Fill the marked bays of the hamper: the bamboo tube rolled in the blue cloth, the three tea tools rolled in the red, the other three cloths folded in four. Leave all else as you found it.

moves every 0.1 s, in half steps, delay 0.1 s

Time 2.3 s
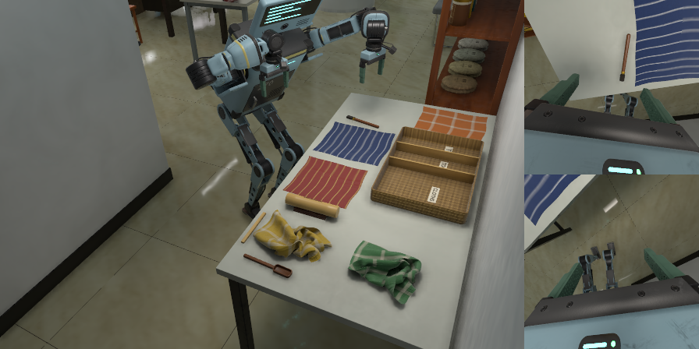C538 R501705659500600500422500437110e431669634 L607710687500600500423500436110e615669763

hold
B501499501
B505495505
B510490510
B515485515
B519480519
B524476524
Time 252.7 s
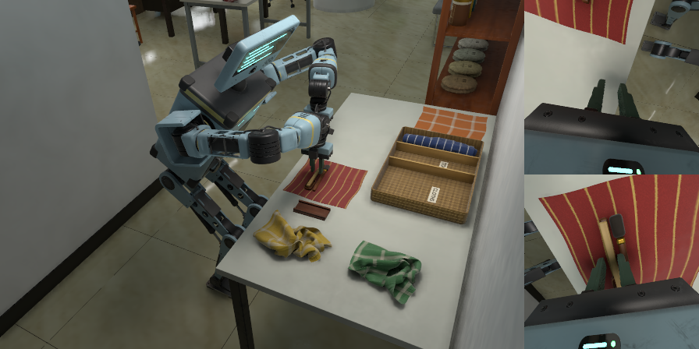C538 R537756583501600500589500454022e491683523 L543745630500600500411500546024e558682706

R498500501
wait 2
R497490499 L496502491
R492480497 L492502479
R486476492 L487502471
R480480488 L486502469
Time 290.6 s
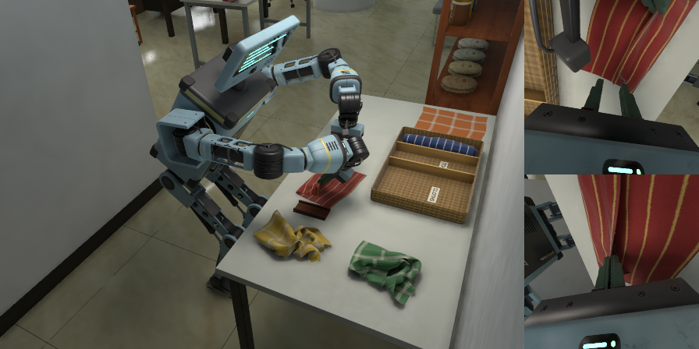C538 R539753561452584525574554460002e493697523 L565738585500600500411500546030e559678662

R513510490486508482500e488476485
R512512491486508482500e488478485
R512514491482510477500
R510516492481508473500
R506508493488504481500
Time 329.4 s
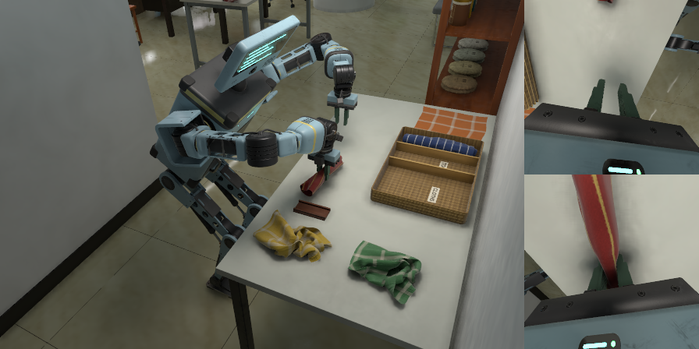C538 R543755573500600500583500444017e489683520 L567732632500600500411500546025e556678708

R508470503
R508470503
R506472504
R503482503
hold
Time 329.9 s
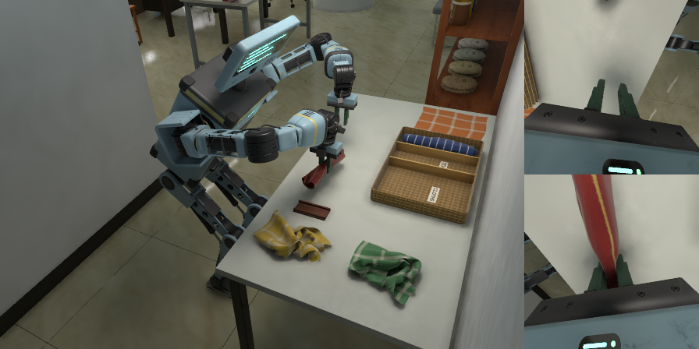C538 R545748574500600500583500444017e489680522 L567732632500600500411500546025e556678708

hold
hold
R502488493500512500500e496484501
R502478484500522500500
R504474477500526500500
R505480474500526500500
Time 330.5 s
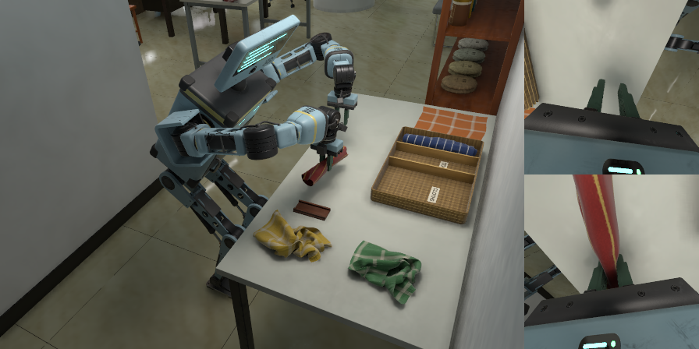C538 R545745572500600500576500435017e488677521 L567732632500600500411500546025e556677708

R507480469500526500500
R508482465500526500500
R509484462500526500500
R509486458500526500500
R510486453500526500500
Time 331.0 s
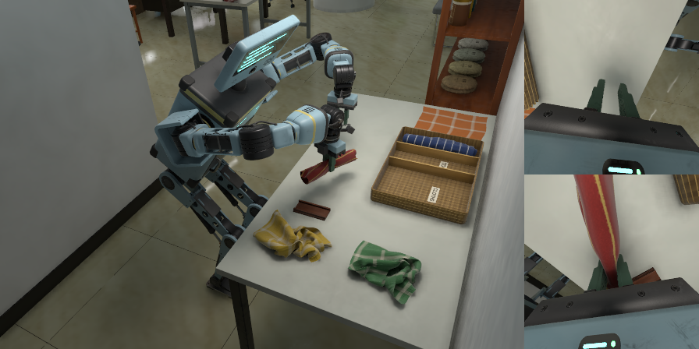C538 R547740563500600500559500419017e485676518 L567732632500600500411500546025e556677708

R512488448500526500500
R513490446500526500500e487494488
R512490444499526498500e486496486
R514490441499526498500e486498486
R513492439500526500500e489502487
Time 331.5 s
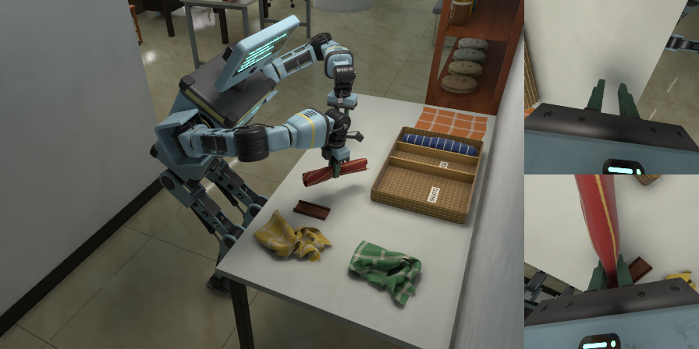C538 R550737549500600500537500407017e481675514 L567732632500600500411500546025e556677708

R514494437500526500500e492502490
R514496437500526500500e492504490
R514496437500526500500e493504492
R512496437500524500500e493502494
R513498439499524498500
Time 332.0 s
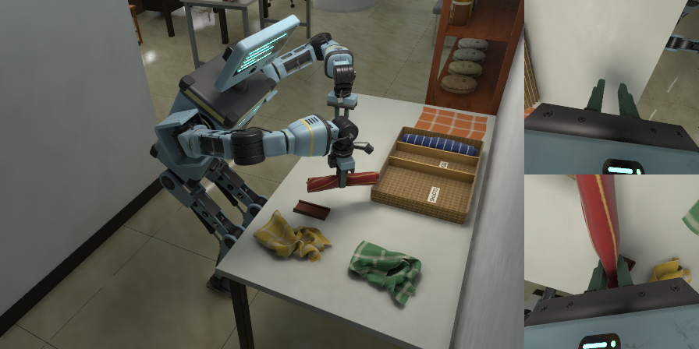C538 R554736532500600500514500401017e479676512 L567732632500600500411500546025e556677708

R514498441499526498500
R511500444500526500500
R509498447500526500500
R511500451500526500500
R510500453500526500500
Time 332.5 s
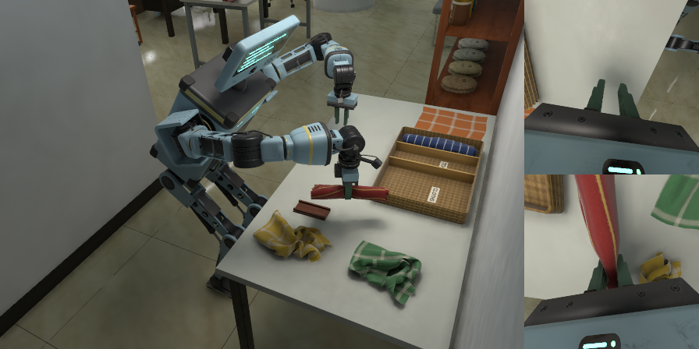C538 R557736516500600500490500400017e480679511 L567732632500600500411500546025e556677708

R509500458500526500500
R508500460497526499500
R507500463497526499500
R506500466500526500500
R507500467502526499500
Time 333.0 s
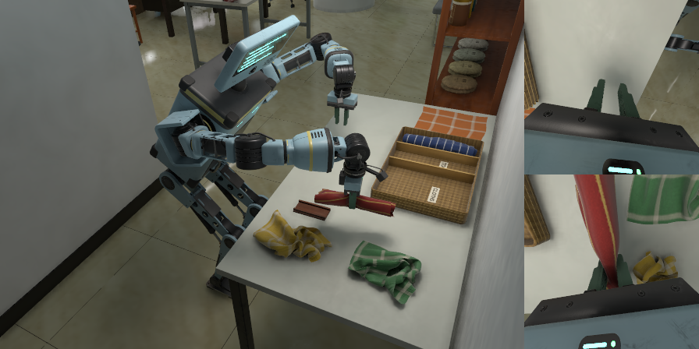C538 R559736505500600500466500406017e482681513 L567732632500600500411500546025e556677708

R505500470500524500500
R504500481
R502500493500504500500
R500500500
hold
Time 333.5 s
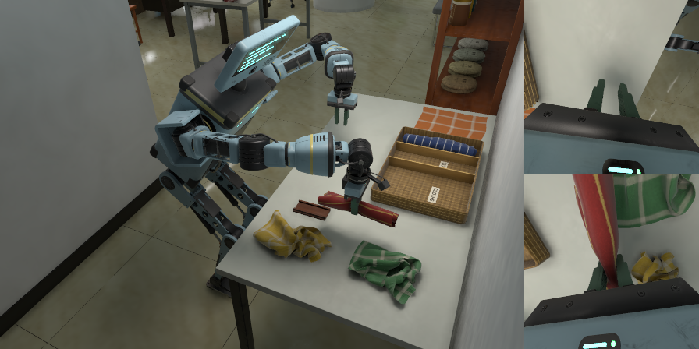C538 R560736500500600500454500411017e484683514 L567732632500600500411500546025e556677708

hold
hold
hold
B500501500
B501502500
B501504500
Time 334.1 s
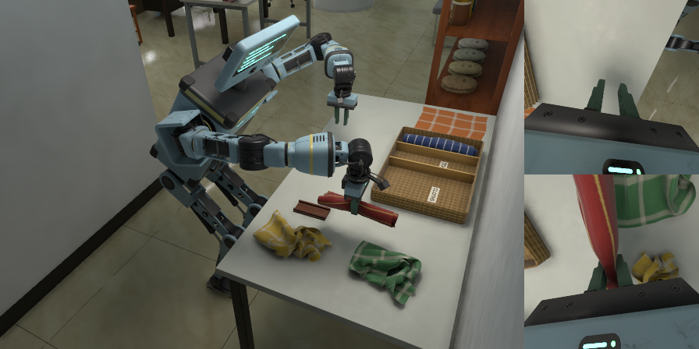C538 R560736501500600500454500411017e484683514 L567732632500600500411500546025e556677708

B502506500
B502507500
B503508500
B503508500
B503509500
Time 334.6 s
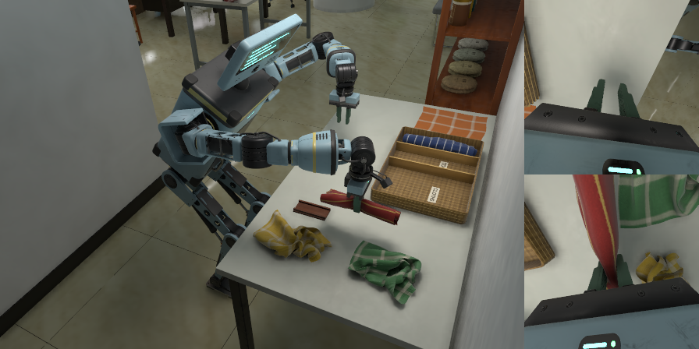C538 R563736504500600500454500411017e487683517 L570732635500600500411500546025e559677711

B503510500
B503510500
B503510500
B503509500
B503508500
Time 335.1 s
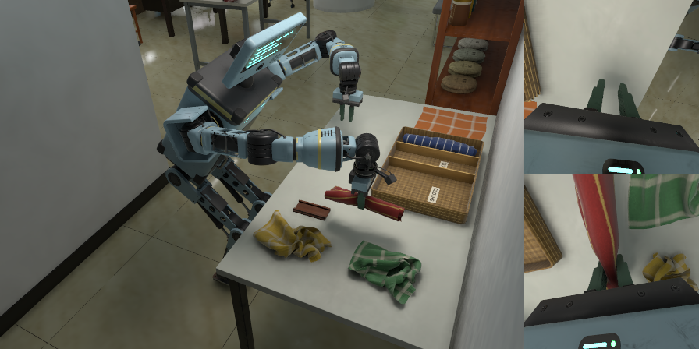C538 R567736507500600500454500411017e491683521 L574732639500600500411500546025e563677715

B502508500
B502507500
B502505500
B501504500
hold
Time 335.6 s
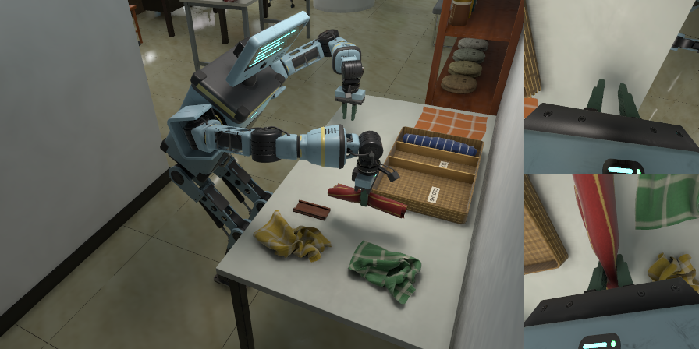C538 R569736510500600500454500411017e493683523 L577732641500600500411500546025e565677718

hold
B501501500
B501503500
B501504500
B502505500
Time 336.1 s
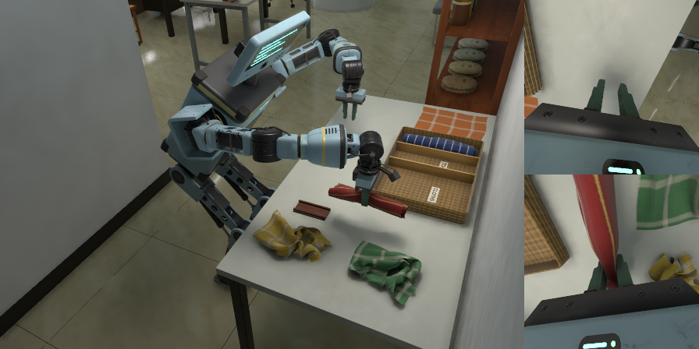C538 R570736511500600500454500411017e494683524 L577732642500600500411500546025e566677718

B502507500
B503508500
B503509500
B503510500
B503510500
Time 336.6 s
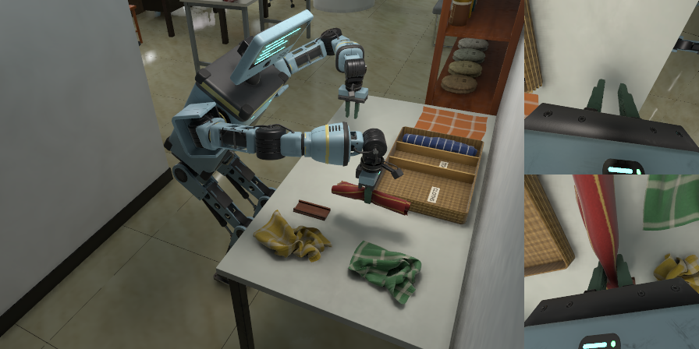C538 R573736514500600500454500411017e497683527 L581732645500600500411500546025e569677722

B503510500
B503509500
B503509500
B503508500
B502508500
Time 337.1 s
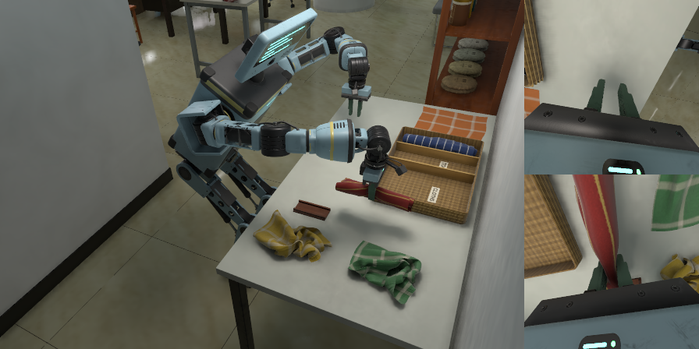C538 R577736518500600500454500411017e501683531 L584732649500600500411500546025e573677725

B502507500
B502505500
B501503500
B500502500
hold
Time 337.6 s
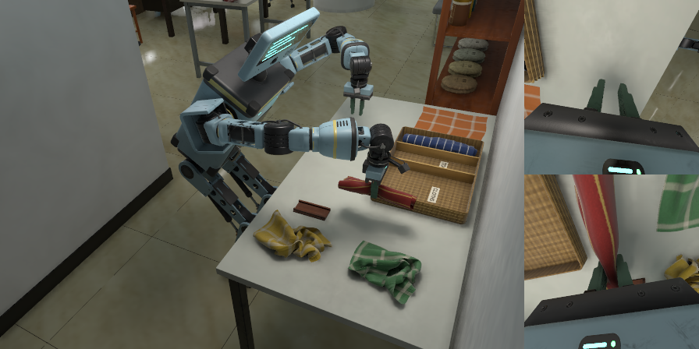C538 R579736519500600500454500411017e503683533 L586732651500600500411500546025e575677727

B501501500
B501503500
B501504500
B502506500
B502507500
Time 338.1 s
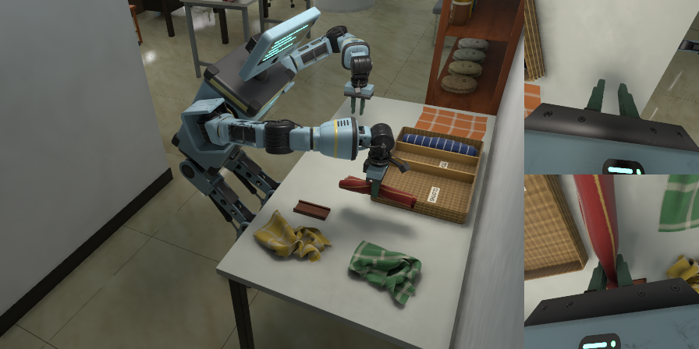C538 R580736521500600500454500411017e504683534 L587732652500600500411500546025e576677728

B503508500
B503509500
B503510500
B503510500
B503510500
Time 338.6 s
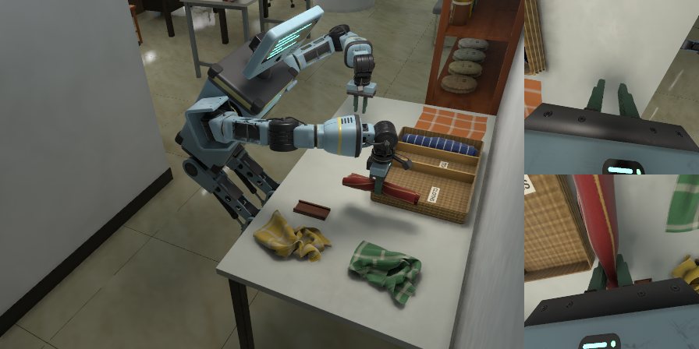C538 R584736524500600500454500411017e508683538 L591732656500600500411500546025e579677732

B503509500
B503509500
B503508500
B502508500
B502506500
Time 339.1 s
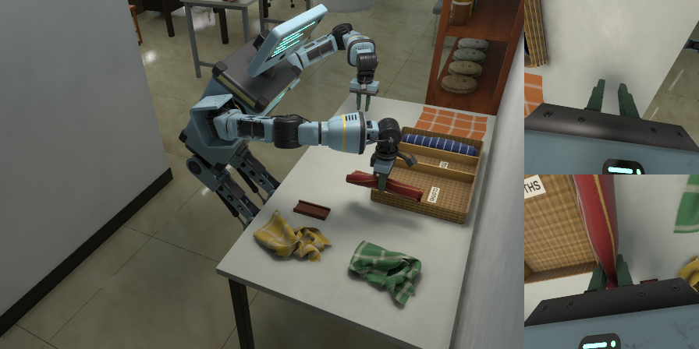C538 R587736528500600500454500411017e511683541 L594732659500600500411500546025e583677736

B502505500
B501503500
B500502500
hold
B501502500
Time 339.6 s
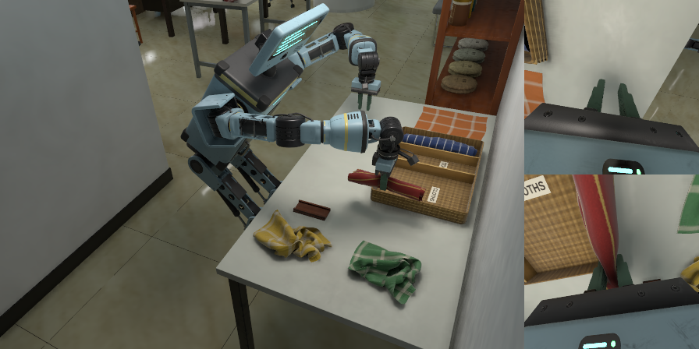C538 R588736529500600500454500411017e512683542 L596732660500600500411500546025e584677737

B501503500
B501504500
B502506500
B503507500
B503508500
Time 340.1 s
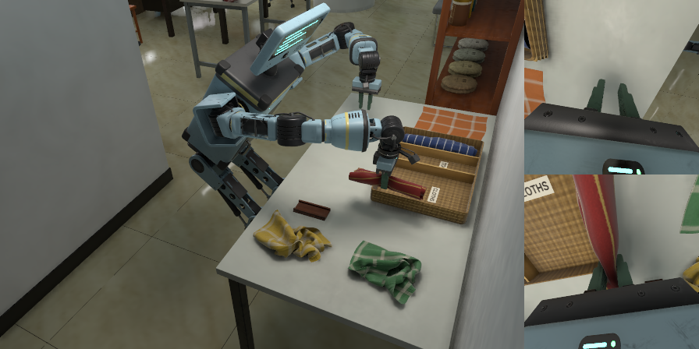C538 R590736531500600500454500411017e514683544 L597732662500600500411500546025e586677739

B503509500
B503510500
B503510500
B503510500
B503510500
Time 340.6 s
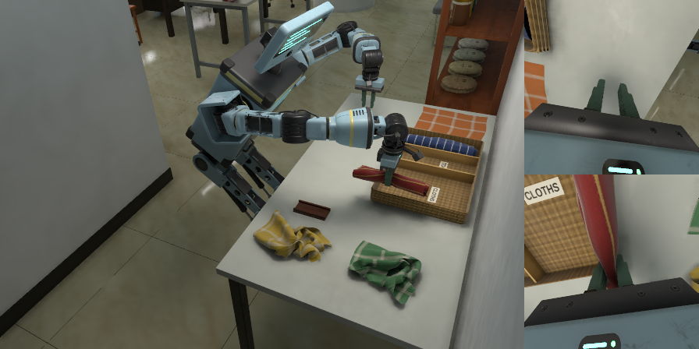C538 R594736535500600500454500411017e518683548 L601732666500600500411500546025e590677742

B503509500
B502508500
B502507500
B502506500
B502505500
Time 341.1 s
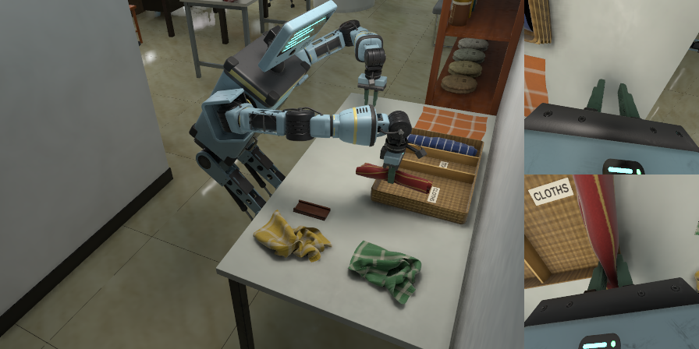C538 R597736538500600500454500411017e521683551 L604732669500600500411500546025e593677745

B501503500
B500502500
hold
B501502500
B501503500
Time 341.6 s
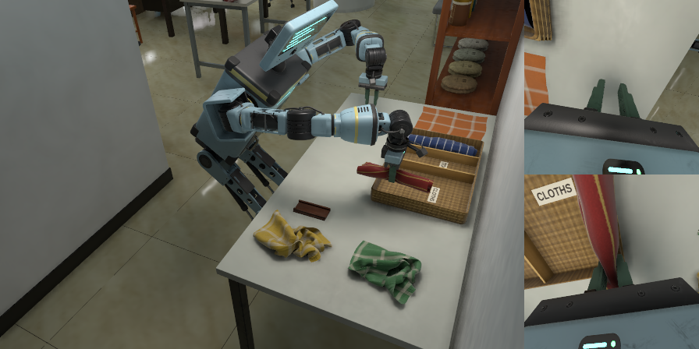C538 R598736539500600500454500411017e522683552 L605732670500600500411500546025e594677746

B502505500
B502506500
B502507500
B503508500
B503509500
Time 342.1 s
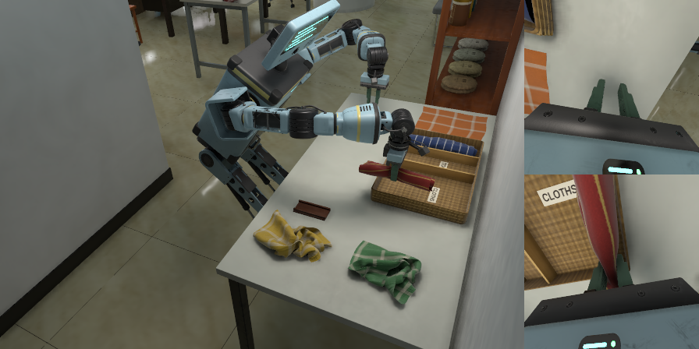C538 R600736541500600500454500411017e524683554 L608732672500600500411500546025e596677749

B503510500
B503510500
B503510500
B503510500
B503509500
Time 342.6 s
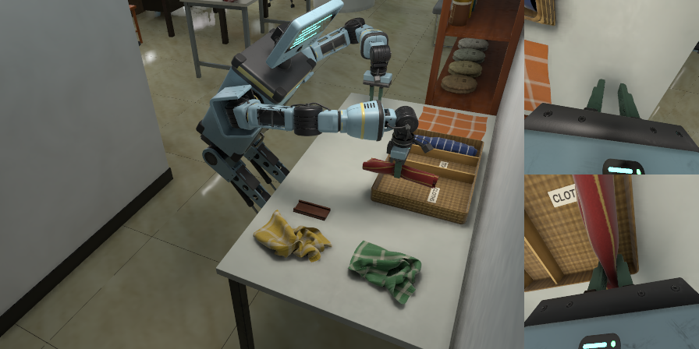C538 R605736545500600500454500411017e528683558 L612732676500600500411500546025e600677753

B503508500
B502507500
B502506500
B501504500
B501503500
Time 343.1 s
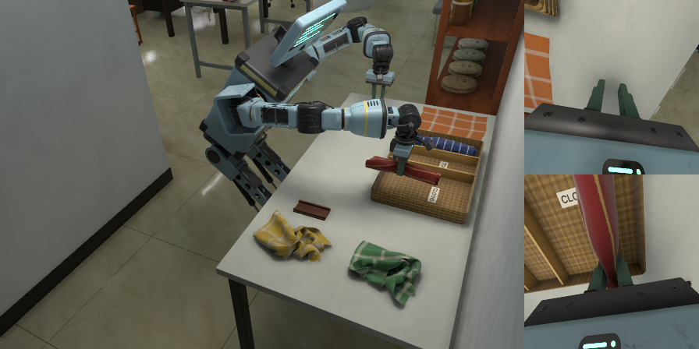C538 R607736548500600500454500411017e531683561 L614732679500600500411500546025e603677755

hold
hold
B500501500
B501503500
B502506500
B502507500
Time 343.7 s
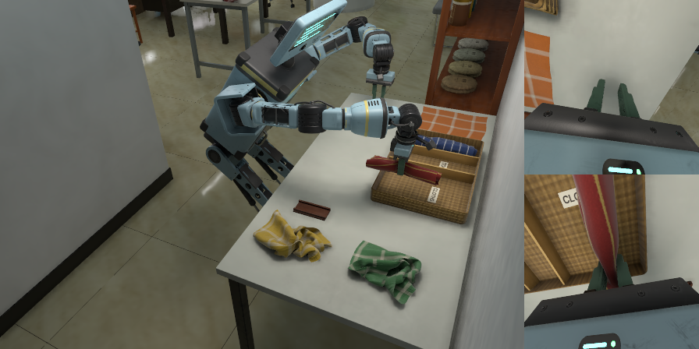C538 R608736548500600500454500411017e532683562 L615732680500600500411500546025e604677757

B502508500
B503508500
B503509500
B503510500
B503510500
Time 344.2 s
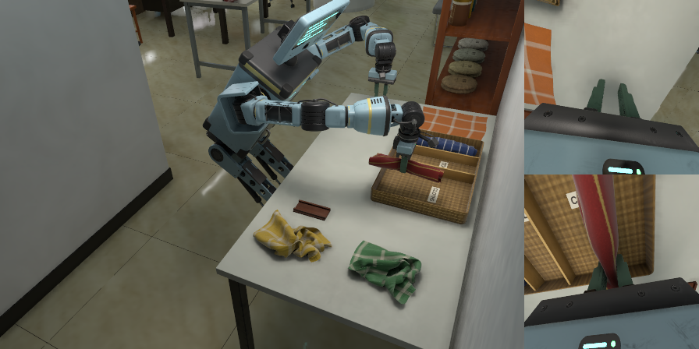C538 R611736552500600500454500411017e536683566 L619732683500600500411500546025e607677760

B503510500
B503509500
B503509500
B503508500
B502507500
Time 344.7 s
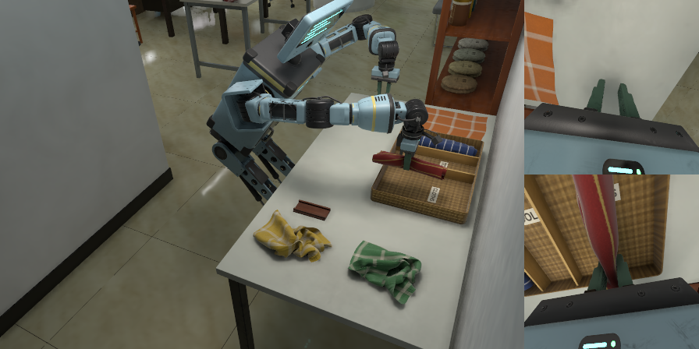C538 R615736556500600500454500411017e539683569 L622732687500600500411500546025e611677764

B502505500
B501504500
hold
B500501500
B501501500
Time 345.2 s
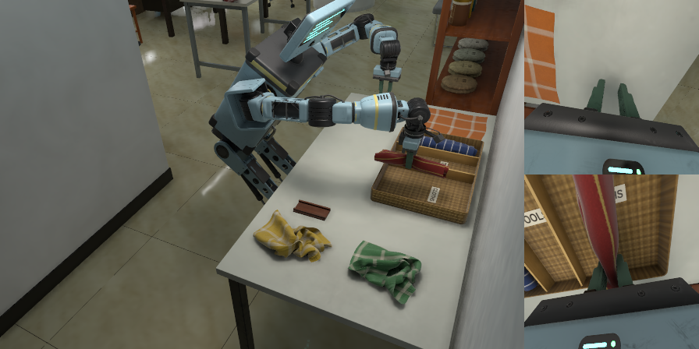C538 R617736557500600500454500411017e541683571 L624732689500600500411500546025e612677765

B501503500
B501504500
B502505500
B502507500
B502508500
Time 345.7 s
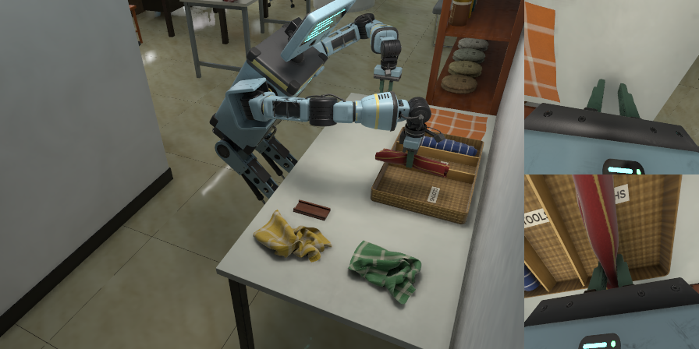C538 R618736559500600500454500411017e542683572 L625732690500600500411500546025e614677767

B503509500
B503509500
B503509500
B503510500
B503510500
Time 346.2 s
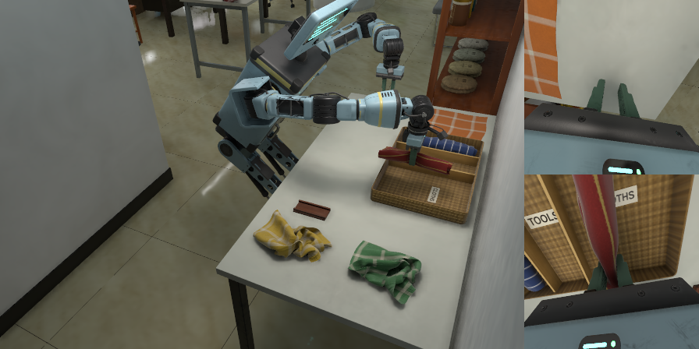C538 R622736562500600500454500411017e546683576 L629732693500600500411500546025e618677770

B503509500
B503509500
B503508500
B502507500
B501505500
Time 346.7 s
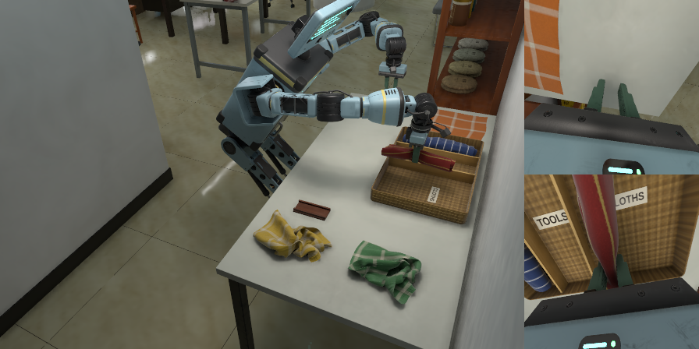C538 R625736566500600500454500411017e549683579 L633732697500600500411500546025e621677774

B501504500
hold
hold
B500501500
B501503500
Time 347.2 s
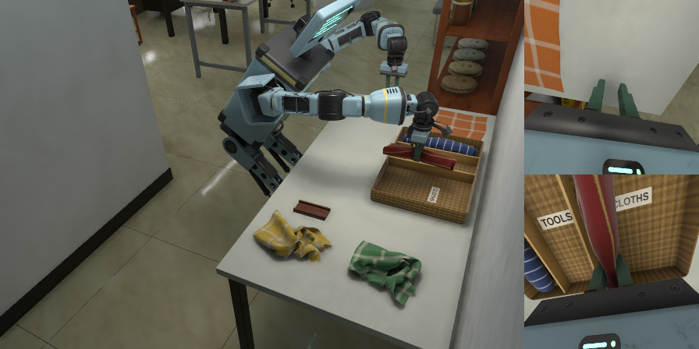C538 R626736567500600500454500411017e550683580 L634732698500600500411500546025e622677775

B502504500
B502505500
B502507500
B502508500
B503509500
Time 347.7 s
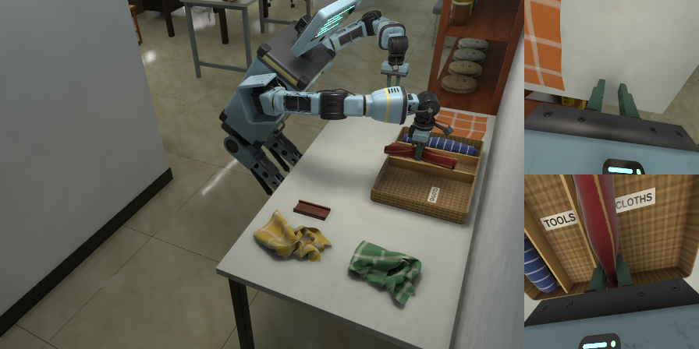C538 R628736569500600500454500411017e552683583 L635732700500600500411500546025e624677777

B503510500
B503510500
B503510500
B503509500
B503509500
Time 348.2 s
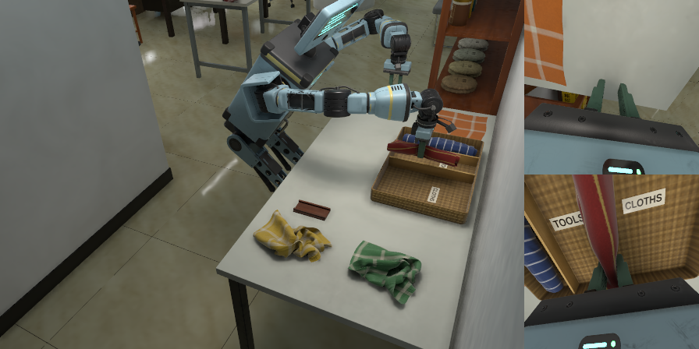C538 R632736573500600500454500411017e556683587 L639732704500600500411500546025e628677781

B503509500
B503508500
B502506500
B501505500
B501504500
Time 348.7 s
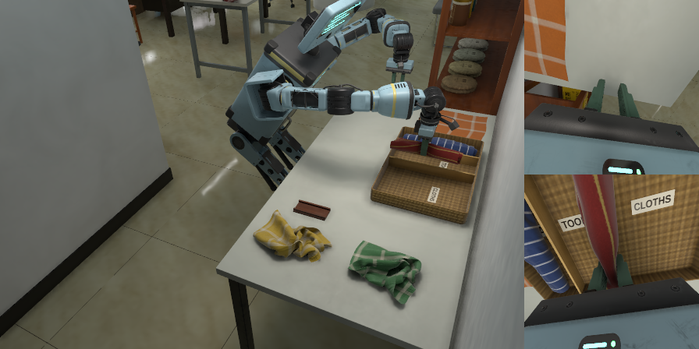C538 R635736576500600500454500411017e559683589 L643732707500600500411500546025e631677784

hold
hold
B501502500
B502505500
B503509500
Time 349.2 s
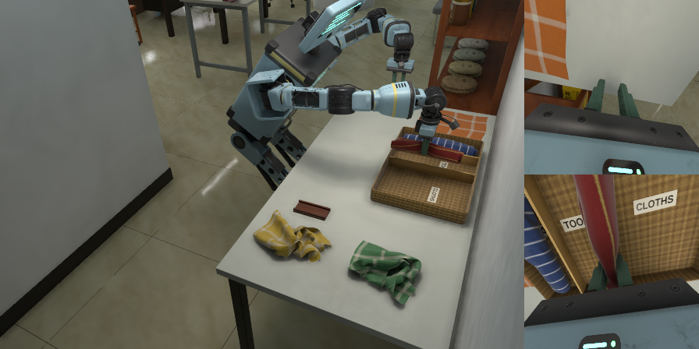C538 R636736576500600500454500411017e560683590 L643732708500600500411500546025e632677785

B503511500
B504513500
B504514500
B505515500
B505515500
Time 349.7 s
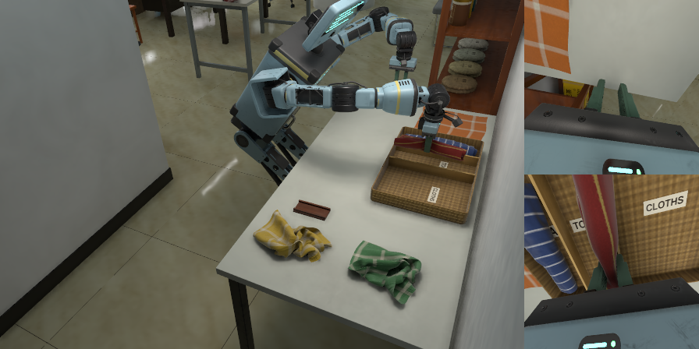C538 R641736582500600500454500411017e565683596 L648732713500600500411500546025e637677790

B505515500
B504514500
B503512500
B503509500
B502506500
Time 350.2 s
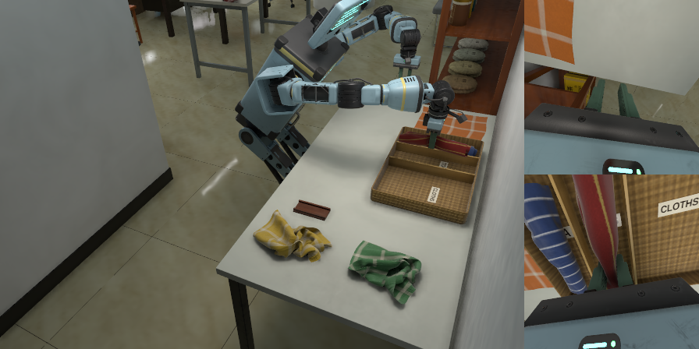C538 R646736587500600500454500411017e571683601 L654732718500600500411500546025e642677795

hold
hold
hold
hold
hold
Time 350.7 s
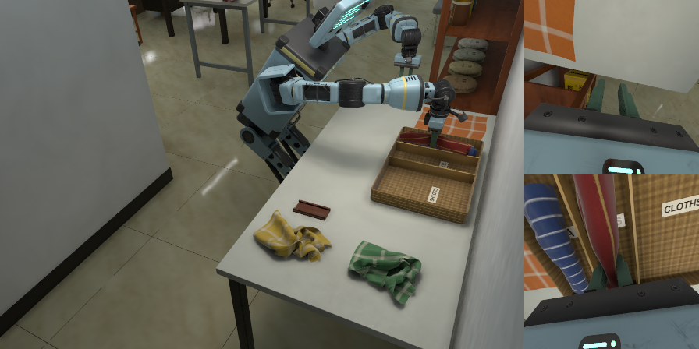C538 R647736588500600500454500411017e571683601 L654732719500600500411500546025e643677795

hold
hold
R499508498494500502500
R500516496490500506500
R502522495486500508500
R502524493486500508500
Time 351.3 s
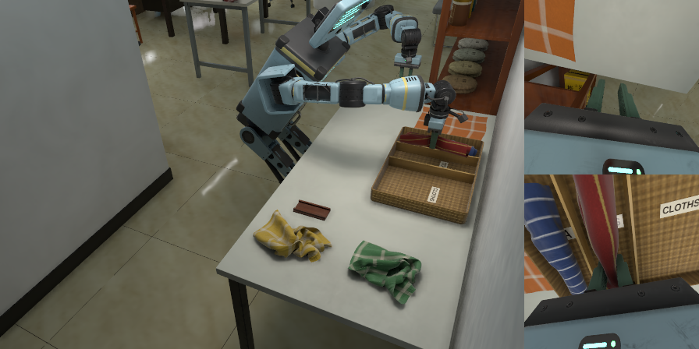C538 R647738587497600495455495411017e573684603 L654732719500600500411500546025e643677795

R499528492485502506500
R498532490485502506500
R499536492488500507500
R500536494488500507500
R500536494486500508500
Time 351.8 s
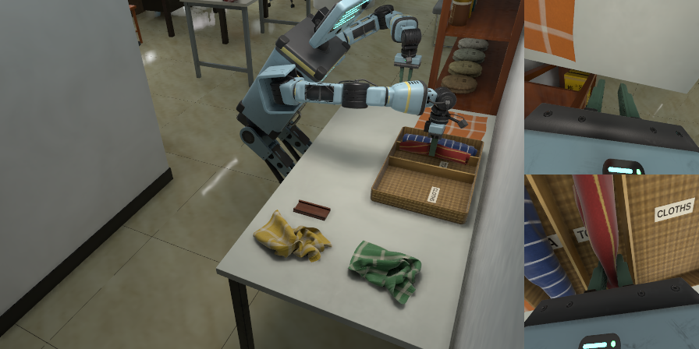C538 R647747585491598483455481413017e576688606 L654732719500600500411500546025e643677795

R500534494486500508500
R500530496490500506500
R501526497491500504500
R499524498
R500520500
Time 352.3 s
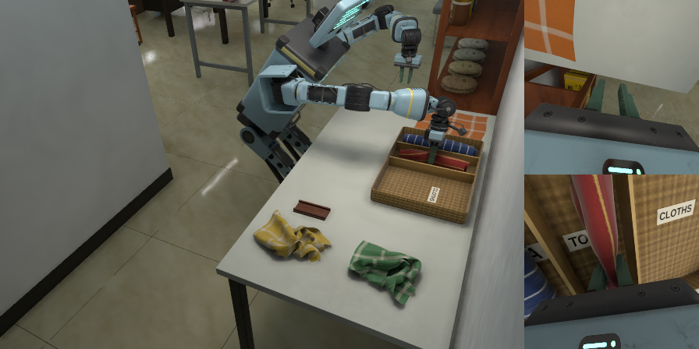C538 R647755584486595472456469415017e579692608 L654732719500600500411500546025e643677795

R500510500
hold
R500500500
R500500500
R500500500500500500510
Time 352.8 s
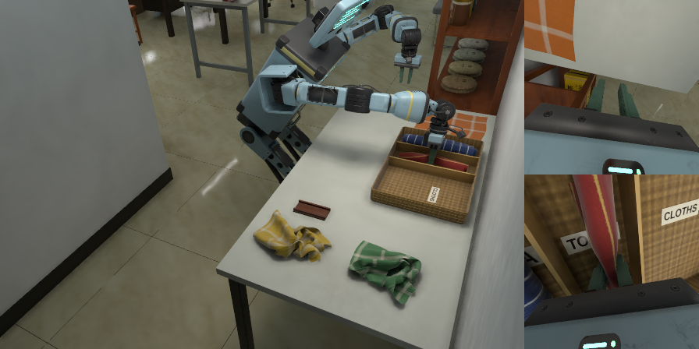C538 R647757584486595472456469416017e579693608 L654732719500600500411500546025e643677796

R501498502500500500509
R501496502500500500517
R501494504
R502492506500500500531
R503490507
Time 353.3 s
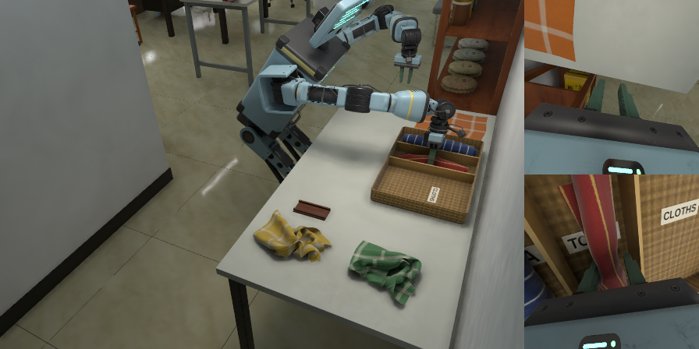C538 R647756585486595472456469416056e579693609 L654732719500600500411500546025e643677796

R503490507
R503492503
hold
R500500500
hold
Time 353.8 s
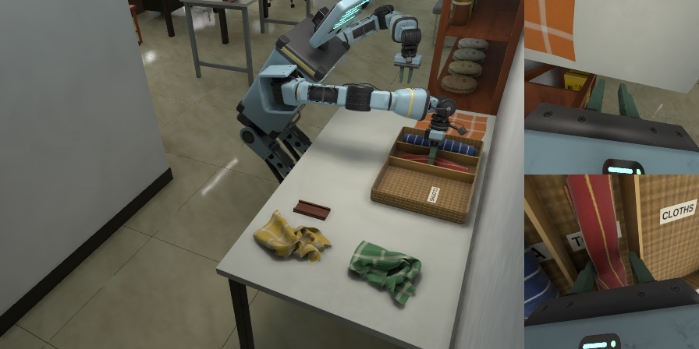C538 R648755586486595472456469415058e579692609 L654732719500600500411500546025e643677796

R500498500
R501488502506500498500
R501478504509500496503e492484495
R500472504510500494500e491478488
R500472506510500494500e489480489 Le498496501
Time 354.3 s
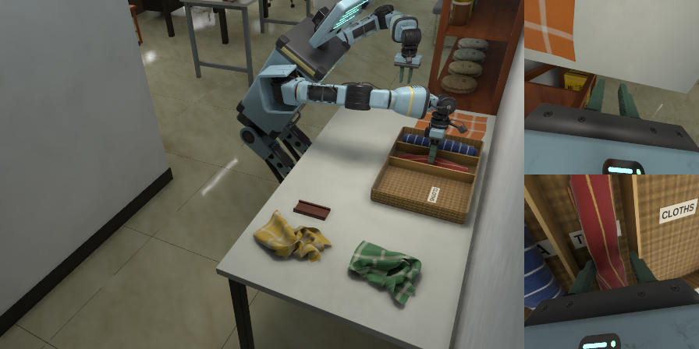C538 R648751586488597477456475414061e578689608 L654732719500600500411500546025e643677796

R501472504512500493500
R500472504513500495500
R497460508513494495500
R494454513515488494500
R491448514515486494500
